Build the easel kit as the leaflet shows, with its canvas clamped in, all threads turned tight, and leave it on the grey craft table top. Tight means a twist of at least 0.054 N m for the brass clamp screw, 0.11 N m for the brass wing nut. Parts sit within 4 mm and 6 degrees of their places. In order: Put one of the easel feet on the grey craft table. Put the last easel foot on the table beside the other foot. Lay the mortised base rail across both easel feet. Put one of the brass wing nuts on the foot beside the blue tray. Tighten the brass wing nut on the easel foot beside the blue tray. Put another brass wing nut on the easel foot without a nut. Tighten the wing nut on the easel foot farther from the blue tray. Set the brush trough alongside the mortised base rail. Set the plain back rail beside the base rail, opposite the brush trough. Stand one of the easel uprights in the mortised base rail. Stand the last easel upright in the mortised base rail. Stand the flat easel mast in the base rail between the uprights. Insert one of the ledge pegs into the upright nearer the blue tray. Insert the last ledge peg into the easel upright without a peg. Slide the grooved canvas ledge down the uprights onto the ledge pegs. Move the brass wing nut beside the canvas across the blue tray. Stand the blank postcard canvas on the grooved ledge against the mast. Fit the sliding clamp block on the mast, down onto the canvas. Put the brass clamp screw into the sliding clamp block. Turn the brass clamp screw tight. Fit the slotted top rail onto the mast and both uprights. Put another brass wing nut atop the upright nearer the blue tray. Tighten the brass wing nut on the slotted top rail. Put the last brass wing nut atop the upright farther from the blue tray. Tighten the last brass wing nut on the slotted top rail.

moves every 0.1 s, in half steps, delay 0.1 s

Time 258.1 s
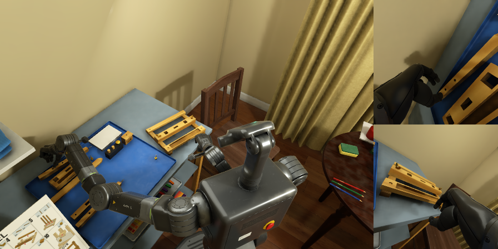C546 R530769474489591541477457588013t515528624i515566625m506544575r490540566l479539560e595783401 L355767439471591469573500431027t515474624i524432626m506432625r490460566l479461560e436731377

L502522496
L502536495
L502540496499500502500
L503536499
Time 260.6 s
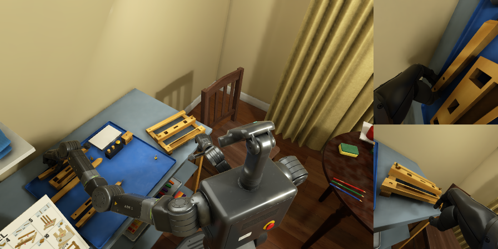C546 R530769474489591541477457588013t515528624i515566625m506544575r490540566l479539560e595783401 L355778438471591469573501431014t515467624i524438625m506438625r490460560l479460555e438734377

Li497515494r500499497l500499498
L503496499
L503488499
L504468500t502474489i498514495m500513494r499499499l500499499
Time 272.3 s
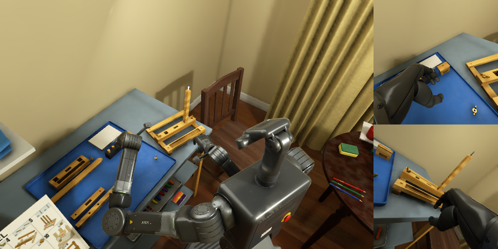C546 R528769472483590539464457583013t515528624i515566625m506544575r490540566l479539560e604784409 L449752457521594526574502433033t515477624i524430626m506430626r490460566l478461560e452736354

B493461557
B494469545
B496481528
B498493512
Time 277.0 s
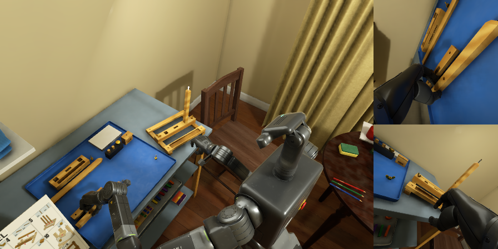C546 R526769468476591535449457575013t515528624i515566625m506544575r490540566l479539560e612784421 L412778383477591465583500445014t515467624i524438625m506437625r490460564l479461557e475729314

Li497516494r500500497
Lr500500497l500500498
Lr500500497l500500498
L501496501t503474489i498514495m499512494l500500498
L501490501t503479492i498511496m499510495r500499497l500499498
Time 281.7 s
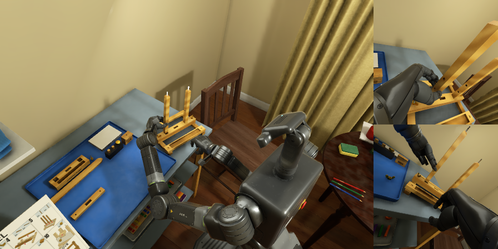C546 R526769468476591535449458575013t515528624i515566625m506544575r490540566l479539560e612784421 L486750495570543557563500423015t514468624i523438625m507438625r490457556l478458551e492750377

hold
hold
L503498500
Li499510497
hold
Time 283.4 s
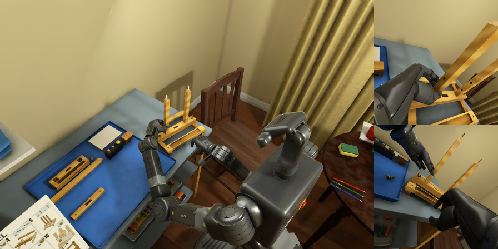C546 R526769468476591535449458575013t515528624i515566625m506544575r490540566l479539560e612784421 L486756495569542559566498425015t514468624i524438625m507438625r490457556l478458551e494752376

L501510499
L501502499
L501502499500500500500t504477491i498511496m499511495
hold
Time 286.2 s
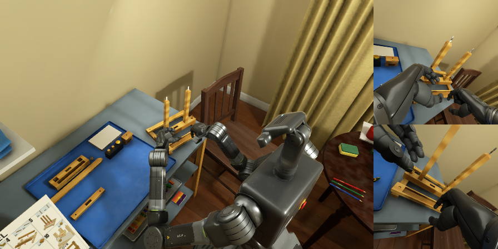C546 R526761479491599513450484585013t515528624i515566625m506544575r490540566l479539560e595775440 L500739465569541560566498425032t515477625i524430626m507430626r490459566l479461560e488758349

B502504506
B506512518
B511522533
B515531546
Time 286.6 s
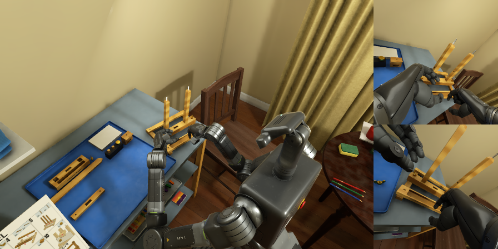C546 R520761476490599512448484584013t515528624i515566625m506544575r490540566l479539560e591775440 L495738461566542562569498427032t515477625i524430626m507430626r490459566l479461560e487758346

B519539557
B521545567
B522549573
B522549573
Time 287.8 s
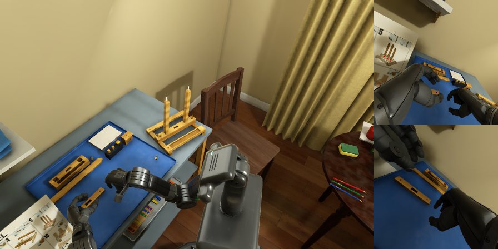C546 R435761402486599507414484549013t515528624i515566625m506544575r490540566l479539560e515775404 L419739376530541586595498468032t515477625i524430626m507430626r490459566l479461560e467758271

hold
hold
hold
hold
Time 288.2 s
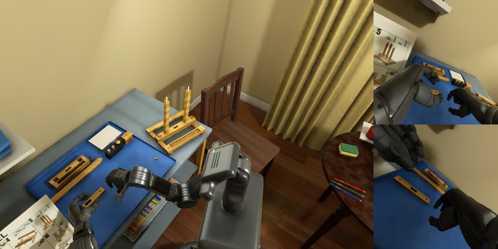C546 R436761403486599507414484549013t515528624i515566625m506544575r490540566l479539560e514775403 L420739377530542586595498468032t515477625i524430626m507430626r490459566l479461560e468758271

hold
hold
hold
Rt500498501i500503501m500500501
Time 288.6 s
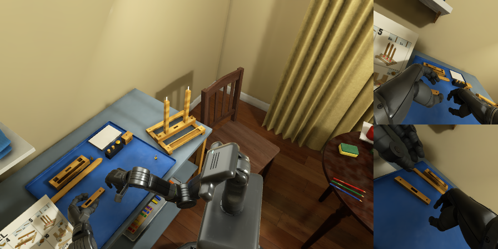C546 R435761402486599507414484549013t515528624i515566625m506544575r490540566l479539560e514775403 L420739377530541586595498468032t515477625i524430626m507430626r490459566l479461560e468758271

Rt500489502i500511502m499500512
Rt500475502i504526502m498516536
Rt500467499i504529500m498544546
Rt500472496i505523497m500554534 L502498501
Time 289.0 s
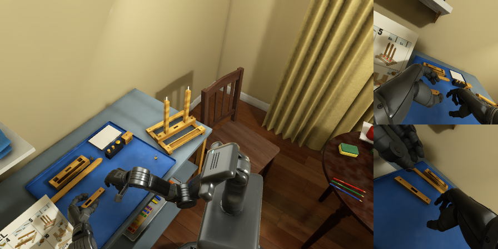C546 R435762402486599507414484549043t515510627i517586628m505550602r490540566l479539560e514775403 L420739377530541586595498468032t515477625i524430626m507430626r490459566l479461560e468758271

Ri506514497m502545514
Rm502524502
hold
hold
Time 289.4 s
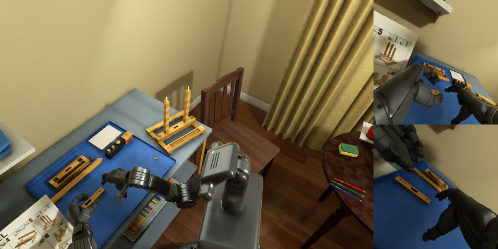C546 R435761402486599507414484549096t515489623i524606624m506604626r490540566l479539560e514775403 L420739377530541586595498468032t515477625i524430626m507430626r490459566l479461560e468758271

hold
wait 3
R487500506499500496500t500510502i500496501m500497500e483490515
R471500514495502491500t500516502i500491501m500491500e464476535
R444502528493506483500t500517502i500488501m500489500e439454548
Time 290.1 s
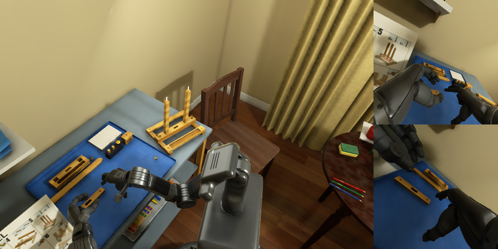C546 R434762403487599507414485549096t515490623i524604625m506605626r490540566l479539560e513774404 L420739377530541586595498468032t515477625i524430626m507430626r490459566l479461560e468758271

R421504539490510478500t500512500i500489500m500489500e426440541
R408508542487510477500t500510500i500489500m500488500e423428542
R405510545488510480500t500512500i500490500m500488500e427420551
R403512548490508486500t500507500i500489500m500488500e438414559
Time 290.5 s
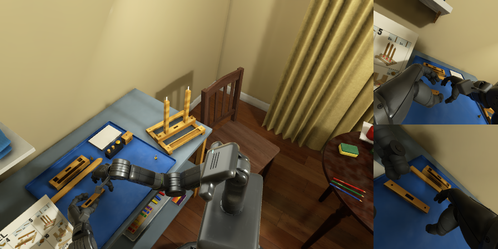C546 R420763409501600501416501554067t515509625i524589626m506591626r490540566l479539560e500763413 L420739377530541586595498468032t515477625i524430626m507430626r490459566l479461560e468758271

R406514549492504492500i500489500m500488500e446414550
R412516548493502496500t500502500i500496500m500495500e454424527
R417518544t500502500i500495500m500494500
R436514530496500501500t500503500
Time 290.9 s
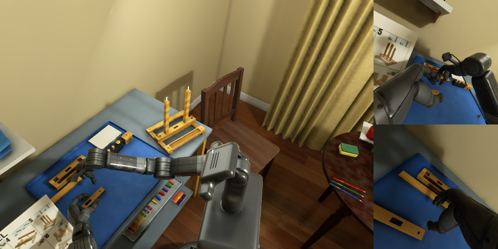C546 R401767418510599495419511557046t515516625i524577626m506577626r490540566l479539560e488746422 L420739377530542586595498468032t515477625i524430626m507430626r490459566l479461560e468758271

R458508520t500500499i500498500m500499500
R480502510t501506499i500496499m500497499r500500499l500500499
R494500502501498502500t500502500i500499500m500499500r499500500
R502498499r499500500
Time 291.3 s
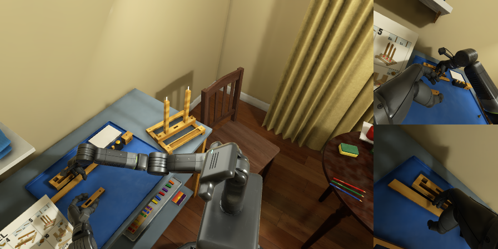C546 R391769423510599493419513557040t515519624i524573626m506574625r490540566l479539560e483738421 L420739377530541586595498468032t515477625i524430626m507430626r490459566l479461560e468758271

Ri500501500m500501500r500500501
Rl500500501
R503510497
R505532495502498499500
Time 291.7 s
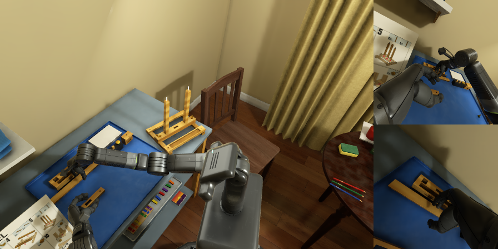C546 R391769423510599493418512557038t515520624i524573625m506573625r490540566l479539559e483738421 L420739377530541586595498468032t515477625i524430626m507430626r490459566l479461560e468758271

R507542494r500500499
R503532497
R502514499
hold
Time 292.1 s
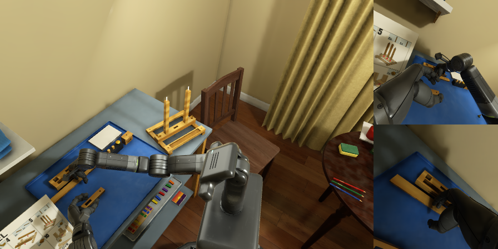C546 R392776422510599494418512556038t515520624i524573625m506573625r490540566l479539560e484741420 L420739377530541586595498468032t515477625i524430626m507430626r490459566l479461560e468758271

R509504495
R522504488
R532504481i500501501
R536504480
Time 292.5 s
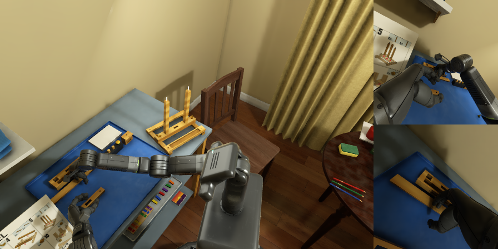C546 R393776421509599494418511556039t515520624i524573625m506573625r490540566l479539560e485743420 L420739377530541586595498468032t515477625i524430626m507430626r490459566l479461560e468758271

R531504483
R518506491i500498500
R508500498
R504488501
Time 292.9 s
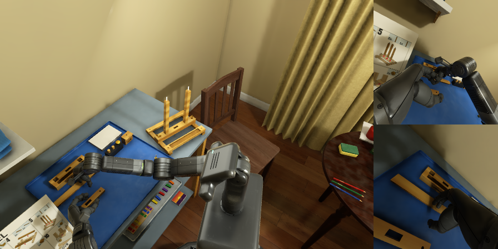C546 R398775418509599494418511556040t515520624i524575626m506573625r490540566l479539560e488747420 L420739377530541586595498468032t515477625i524430626m507430626r490459566l479461560e468758271

R504484501i500497499
R502484501i500499499
hold
Ri500501500
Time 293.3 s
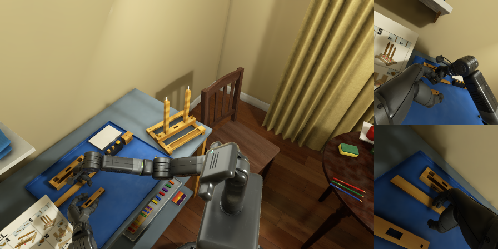C546 R398774418510599494418512556038t515520625i524572625m506573625r490540566l479539560e488747420 L420739377530541586595498468032t515477625i524430626m507430626r490459566l479461560e468758271

R502498499
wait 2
R497476540508500512500
R493456572512500522500
R495462564509500518500
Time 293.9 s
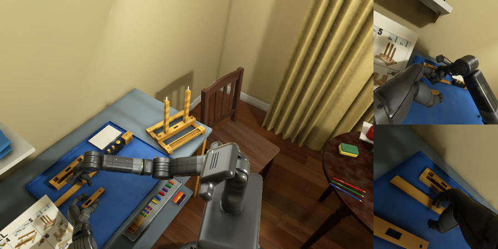C546 R397772420508600496418509556039t515520625i524573625m506573625r490540566l479539560e488747422 L420739377530541586595498468032t515477625i524430626m507430626r490459566l479461560e468758271

hold
hold
hold
R502498499
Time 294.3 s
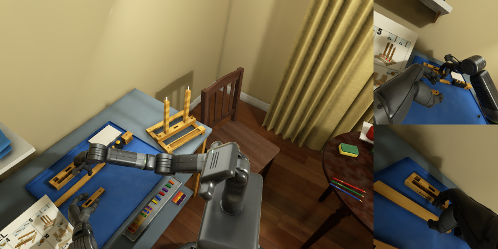C546 R396768428500600499417500556039t515520625i524573625m506573625r490540566l479539560e490747426 L420739377530542586595498468032t515477625i524430626m507430626r490459566l479461560e468758271

R502512499502500499500
R502538499
R503554497502498499500
R502552499
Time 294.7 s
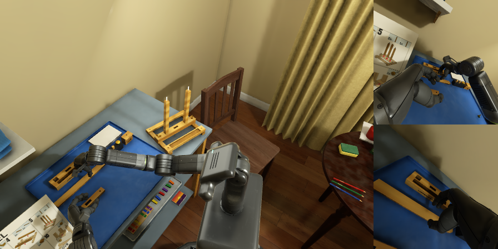C546 R396771428500600500417500556039t515520625i524573625m506573625r490540566l479539560e491748426 L420739377530541586595498468032t515477625i524430626m507430626r490459566l479461560e468758271

R502536499
hold
hold
hold
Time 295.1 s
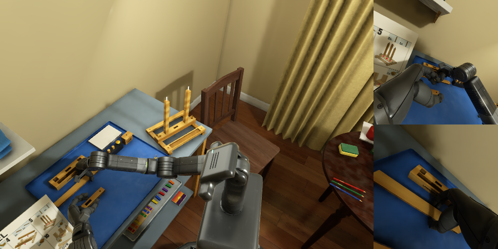C546 R396779428500600501417500555038t515520624i524573625m506573625r490540566l479539560e493751425 L420739377530541586595498468032t515477625i524430626m507430626r490459566l479461560e468758271

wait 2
Rt500505500i500496500m500495500
hold
Rt500505500i500496500m500495500
Rt500505500i500496500m500495500
Rt500505500i500496500m500495500
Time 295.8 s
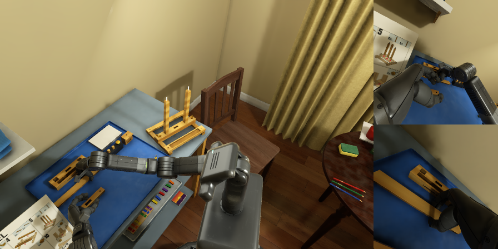C546 R396779428500600501417500555031t515523625i524569625m506569625r490540566l479539560e492751425 L420739377530541586595498468032t515477625i524430626m507430626r490459566l479461560e468758271

Rt500503500i500496500m500495500
Rt501507499i500499500m500498499l500500499
Rt502519495i499494498m500493497r500501498l500500498
Rt503530489i498489496m500488494r500500497l501500497
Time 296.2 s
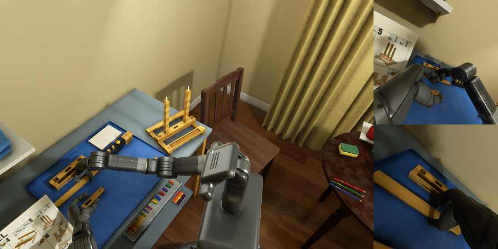C546 R396779428500600501417500555027t515524625i524566625m506566626r490540566l478539559e492751425 L420739377530541586595498468032t515477625i524430626m507430626r490459566l479461560e468758271

Rt503532488i498486496m499485494r500500497
Rt503531488i498485495m499484493r500500497l501501497
R502500501r500500497
Rr500500497l500500498
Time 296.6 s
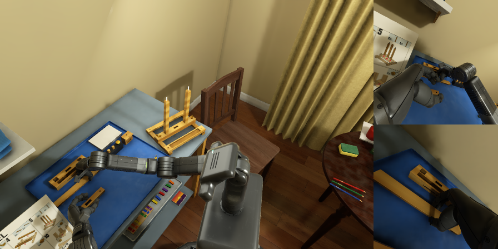C546 R396779428500600501417500555024t515527624i524566625m506566625r490540562l479540556e492751425 L420739377530541586595498468032t515477625i524430626m507430626r490459566l479461560e468758271

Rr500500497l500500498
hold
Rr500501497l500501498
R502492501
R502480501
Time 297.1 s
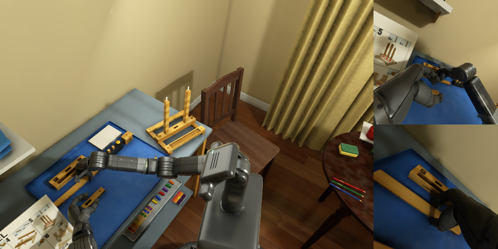C546 R396779428500600501417500555024t515527624i524566625m506566625r490540558l479540553e493751425 L420739377530541586595498468032t515477625i524430626m507430626r490459566l479461560e468758271

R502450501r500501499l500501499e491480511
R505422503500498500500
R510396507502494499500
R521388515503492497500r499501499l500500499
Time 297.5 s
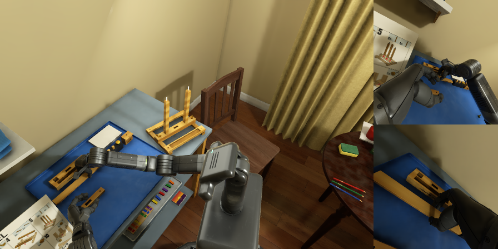C546 R396771428500600501417500555024t515527624i524566625m506566625r490542557l478541552e491748427 L420739377530541586595498468032t515477625i524430626m507430626r490459566l479461560e468758271

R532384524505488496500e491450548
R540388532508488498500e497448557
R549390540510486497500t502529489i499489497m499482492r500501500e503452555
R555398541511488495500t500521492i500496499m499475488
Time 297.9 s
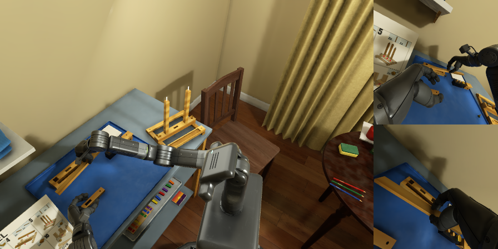C546 R402748433502600505413499549013t517535622i522556622m506569627r490542556l478541551e489739435 L420739377530541586595498468032t515477625i524430626m507430626r490459566l479461560e468758271

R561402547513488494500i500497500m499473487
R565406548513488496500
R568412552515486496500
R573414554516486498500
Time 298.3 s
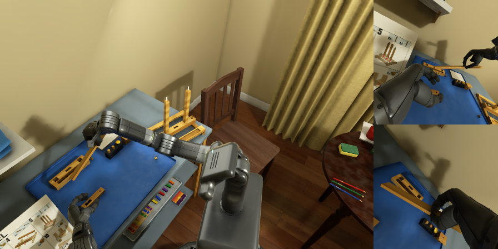C546 R414729442504599514409498541010t517536622i522553622m503568627r490543556l478541551e491731444 L420739377530541586595498468032t515477625i524430626m507430626r490459566l479461560e468758271

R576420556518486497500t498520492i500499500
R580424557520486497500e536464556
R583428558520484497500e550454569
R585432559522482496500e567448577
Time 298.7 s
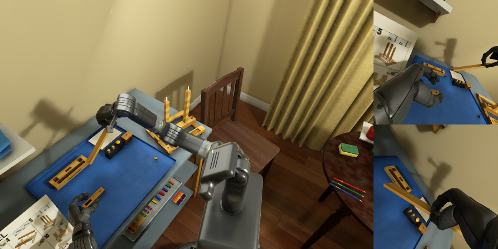C546 R428713454503596527405495531010t517536622i522553622m503568627r490543556l478541551e497725455 L420739377530541586595498468032t515477625i524430626m507430626r490459566l479461560e468758271

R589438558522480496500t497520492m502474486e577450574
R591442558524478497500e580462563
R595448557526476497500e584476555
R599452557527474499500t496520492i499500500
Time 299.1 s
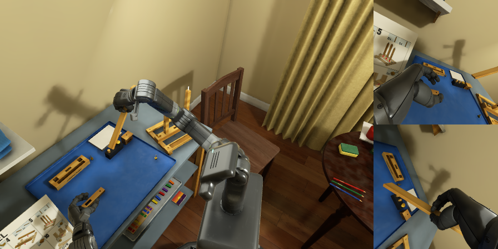C546 R446700467500591542402493517010t516536622i522552622m503568627r490543556l478541551e512716469 L420739377530542586595498468032t515477625i524430626m507430626r490459566l479461560e468758271

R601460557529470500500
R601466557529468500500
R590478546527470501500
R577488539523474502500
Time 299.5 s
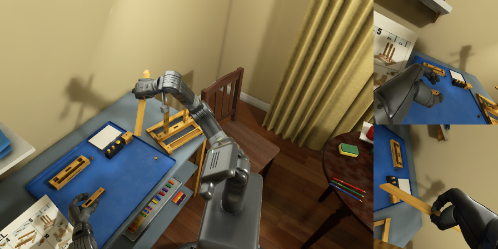C546 R465692479490581558400492495010t514535622i521552622m503568627r490543556l478541551e533714479 L420739377530542586595498468032t515477625i524430626m507430626r490459566l479461560e468758271

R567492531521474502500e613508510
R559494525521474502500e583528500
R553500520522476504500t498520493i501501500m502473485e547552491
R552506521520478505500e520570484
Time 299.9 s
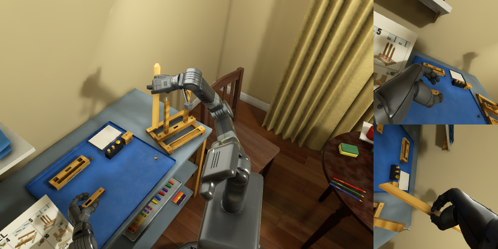C546 R479689487477570568404493474010t514535623i521552622m503568627r490543556l478541551e555716481 L420739377530542586595498468032t515477625i524430626m507430626r490459566l479461560e468758271

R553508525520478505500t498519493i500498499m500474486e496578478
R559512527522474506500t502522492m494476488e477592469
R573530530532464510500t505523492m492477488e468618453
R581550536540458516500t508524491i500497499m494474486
